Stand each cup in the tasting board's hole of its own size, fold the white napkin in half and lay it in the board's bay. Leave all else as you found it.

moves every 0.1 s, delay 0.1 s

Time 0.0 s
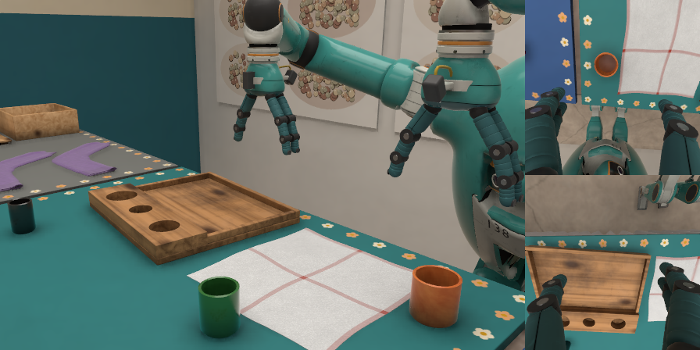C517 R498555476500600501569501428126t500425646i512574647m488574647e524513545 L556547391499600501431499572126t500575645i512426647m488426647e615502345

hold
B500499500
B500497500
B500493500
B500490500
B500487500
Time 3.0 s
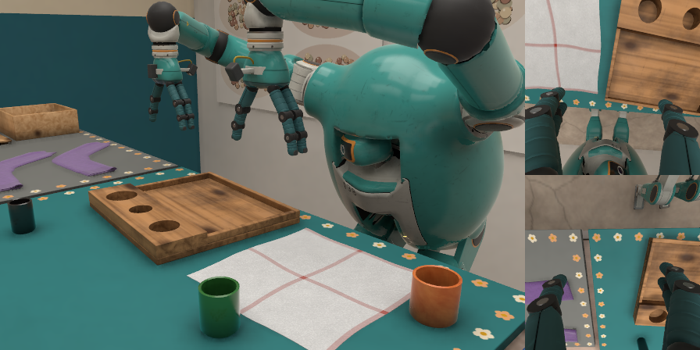C517 R439555537500600501569501428126t500425646i512574647m488574647e463513606 L497547452499600500430499572126t500575645i512426647m488426647e555502407

B500475500
B500478500
B501482500
B501485500
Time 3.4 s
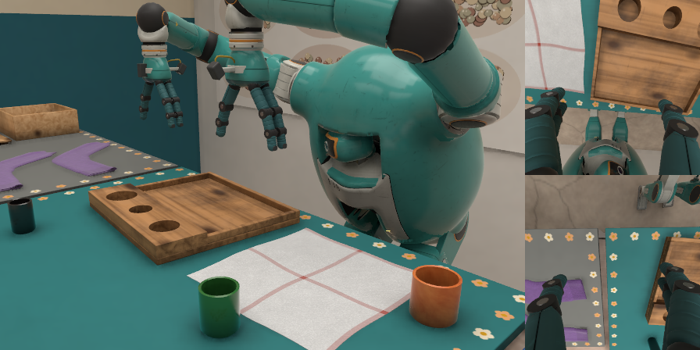C517 R432555544500600501569501428126t500425646i512574647m488574647e456513613 L490547460499600500431499572126t500575645i512426647m488426647e548502414

B500487500
B500490500
B500494500
hold
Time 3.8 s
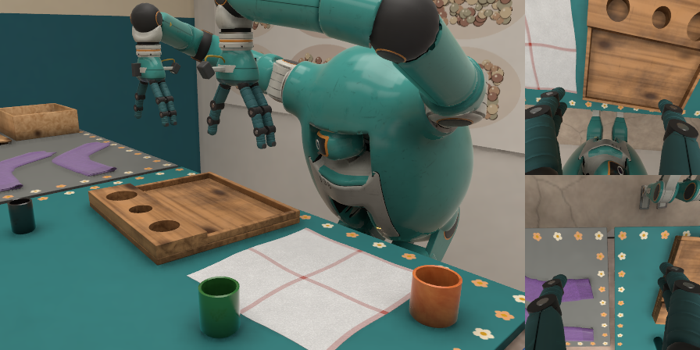C517 R428555548500600501569500428126t500425646i512574647m488574647e453513616 L486547463499600500431499572126t500575645i512426647m488426647e545502417

hold
hold
hold
hold
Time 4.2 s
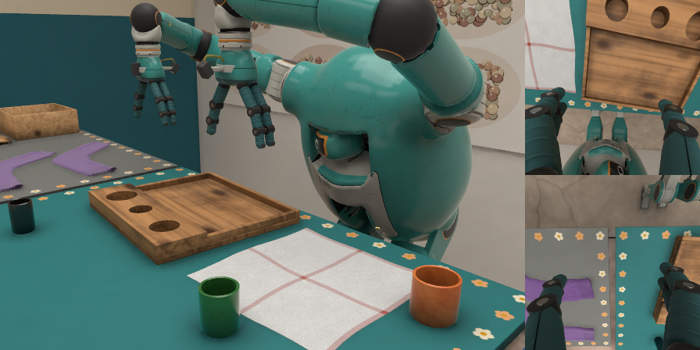C517 R429555548500600501569501428126t500425646i512574647m488574647e453513616 L486547463499600501431499572126t500575645i512426647m488426647e545502417

hold
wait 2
R499500501500501500500
R498500502499501501500
R498500502499501501500
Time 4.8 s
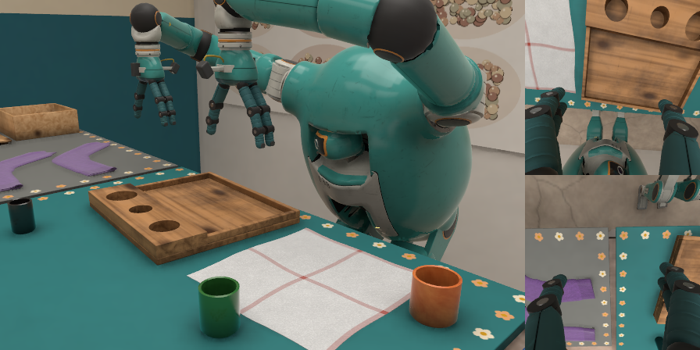C517 R428555548500600500569501427126t500425646i512574647m488574647e454513617 L486547463499600501431499572126t500575645i512426647m488426647e545502417

R498500502499502501500e500505502
R497500502e499507502
R496500502499502501500e500506503
R496500503499503501500e501504503
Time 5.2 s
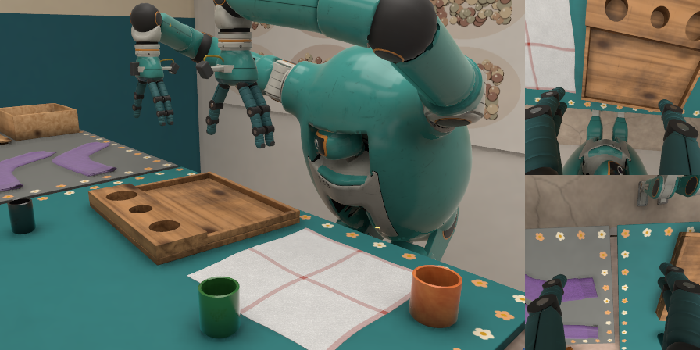C517 R427555549498600499567501426126t500425646i512574647m488574647e454515617 L486547463499600501431499572126t500575645i512426647m488426647e545502417

R496500503498503501500e501505503
R496501503498503501500e500508503
R496501502498503501500e499509502
R495502501498503501500e499509502
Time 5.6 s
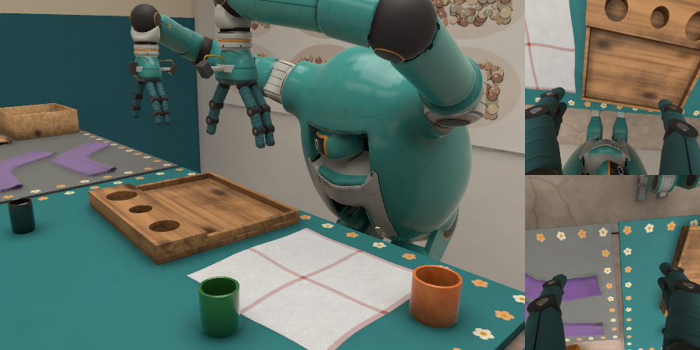C517 R425555550496600496563499422126t500425646i512574647m488574647e454518619 L486547463499600501431499572126t500575645i512426647m488426647e545502417

R495502501498503501500e499509502
R495503501498502500500e498512502
R495503500497502500500e498513502
R495503498497503500500e497514501
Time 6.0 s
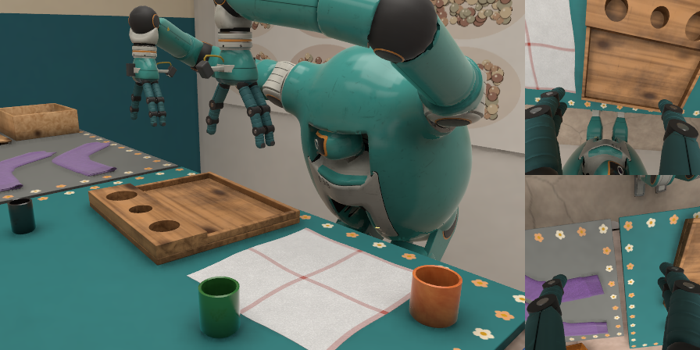C517 R423556550496600493560497420126t500425646i512574647m488574647e453523619 L486547463499600501431499572126t500575645i512426647m488426647e545502417

R495504496497503500500e496513499
R495504495497502500500e495512497
R496504494497502500500e494514496
R496505492497501500500e493514494
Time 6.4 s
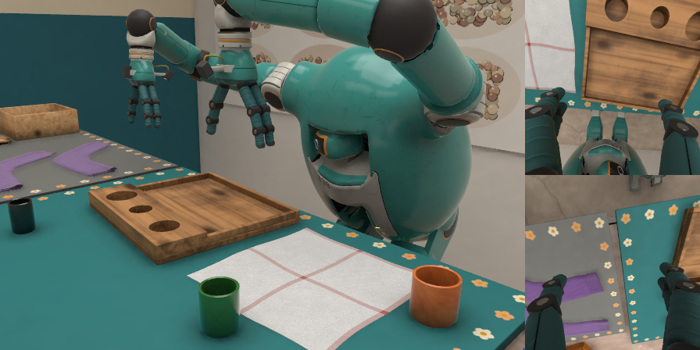C517 R421558548495599489557493418126t500425646i512574647m488574647e451528618 L486547463499600500430499572126t500575645i512426647m488426647e545502417

R496505490497501500500e493514494
R496504488497501500500e492512492
R496503486497500500500e491513491
R497503485497499500500e490514489
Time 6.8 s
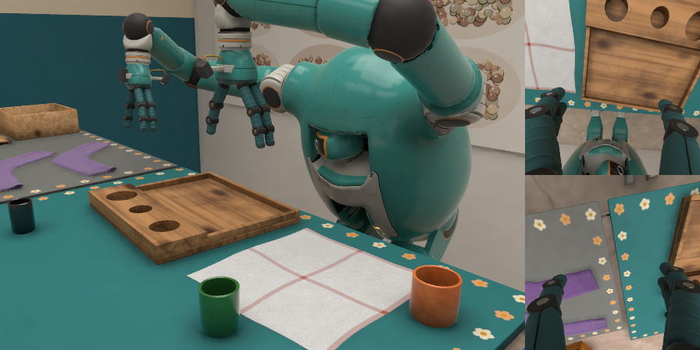C517 R419559543495599485556490418126t500425646i512574647m488574647e447534615 L486547463499600500431499572126t500575645i512426647m488426647e545502417

R498503484497499500500e490512488
R498502482498499500500e490510486 Le500500500
R499500481498499500500e489508485 Le500499500
R499499480498498501500e490506485
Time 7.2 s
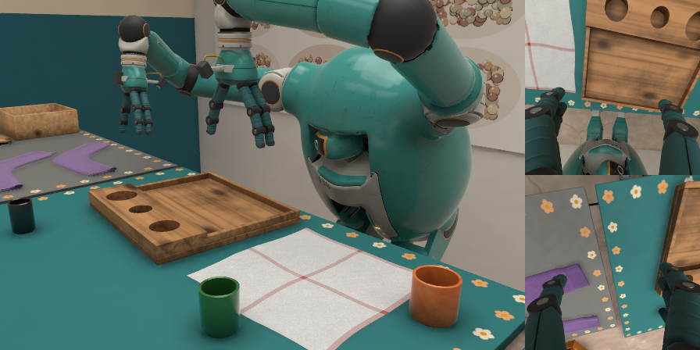C517 R418560534496598481558487420126t500425646i512574647m488574647e443538609 L486547463499600500431499572126t500575645i512426647m488426647e545502417

R500499480498498501500e490506484
R500497479498498501500e489506481
R501496479498498501500e490503482
R501495479499497502500e490501481
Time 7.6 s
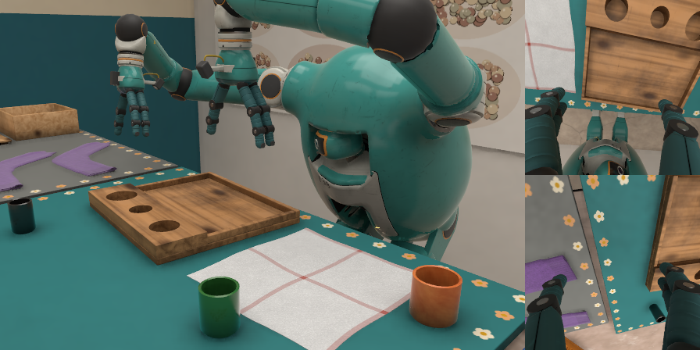C517 R418559526495598479560486421126t500425646i512574647m488574647e438539601 L486547463499600500431499572126t500575645i512426647m488426647e545501417

R502495480499497502500e491500482
R502494481499497502500e492498483
R503493482499498502500
R503493482500498503500
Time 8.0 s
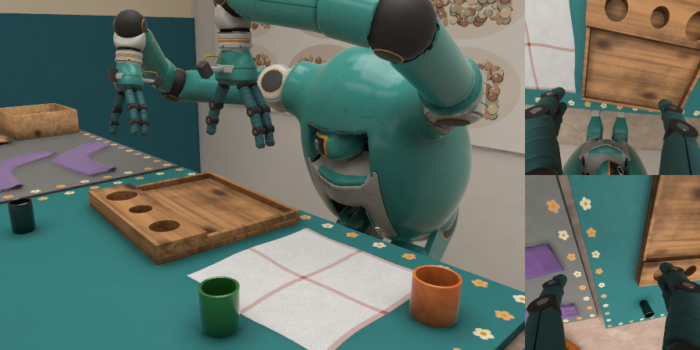C517 R419557518493597478564488424126t500425646i512574647m488574647e435539594 L486547463499600500431499572126t500575645i512426647m488426647e545502417

R503493483500498503500
R503493485500498503500e495495487
R502493487500498502500e496494489
R502492488500498502500e497492491
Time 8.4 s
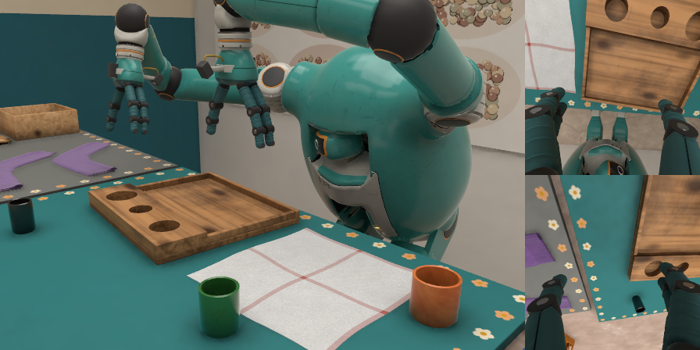C517 R420553511489597478567491426126t500425646i512574647m488574647e432537587 L486547463499600500431499572126t500575645i512426647m488426647e545502417

R502493489500498502500e497494491
R502494490500498503500e497496491
R502496492e498497494
R502495494500499501500e499494496
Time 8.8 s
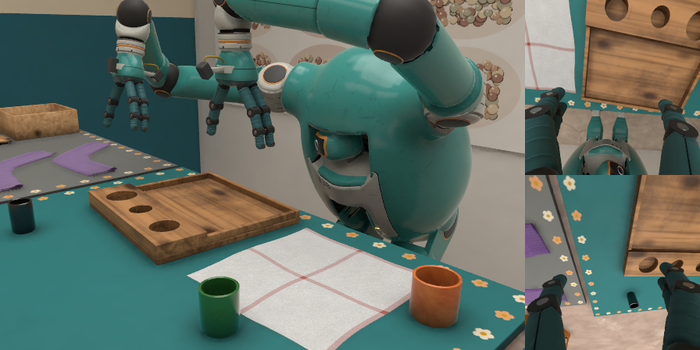C517 R421551507486597478569493428126t500425646i512574647m488574647e431534583 L486547463499600500431499572126t500575645i512426647m488426647e545502417

R502496495500499501500e499496496
R501498497
R500498498500500501500
hold
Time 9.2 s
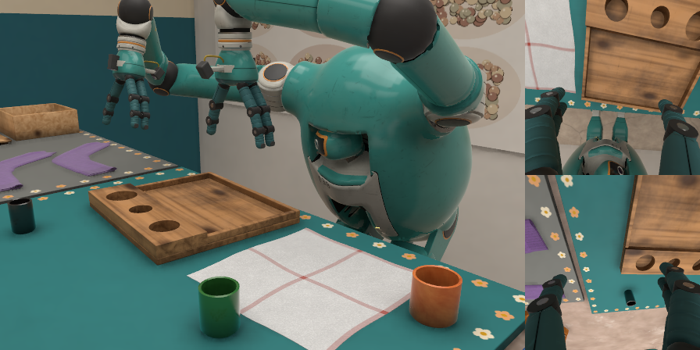C517 R422549506485596478569494428126t500425646i512574647m488574647e431533582 L486547463499600501431499572126t500575645i512426647m488426647e545502417

hold
hold
R498502495t500506500i500494500m500494500 L500501495500495500500t500493500i500507500m500507500
R494504489t500512500i500488500m500488500e498499492 L500503488501488499500t500488500i500512500m500512500
R489506478500500501500i500489500m500489500e497495487 L500505479501479499500t500488500i500512500m500512500
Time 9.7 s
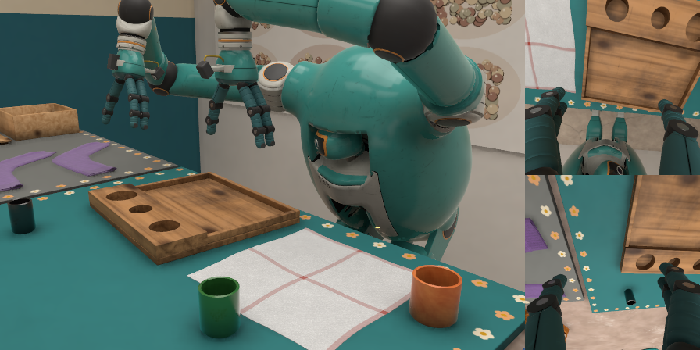C517 R420550504485596478569494428120t500431646i512568647m488568647e430533580 L486547461500600501425499566119t500569646i512433647m488433647e546502416

R484508469t500510499i500490499m500490499e496493480 L499506472502472499500t500491500i500511500m500511500
R479511463500501501500t500507500i500489500m500489500e496492474 L500507468502468499500t500493500i500511500m500511500
R477512459500501502500t500506500i500489500m500489500e496497467 L500507467502467499500t500495500i500511500m500511500
R476513457t500505500i500488500m500488500e497505462 L499508468502467499500t500495500i500511500m500511500
